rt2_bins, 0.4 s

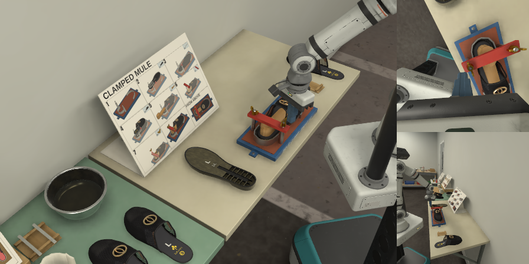R 123 358 140, 0 0 -100, 91 42 1, 0. Base. Camera -956 851 1156, 72 -13 -68, -18 -98 0

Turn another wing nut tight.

0 126 132 118 128 128 128 255 128 128 128
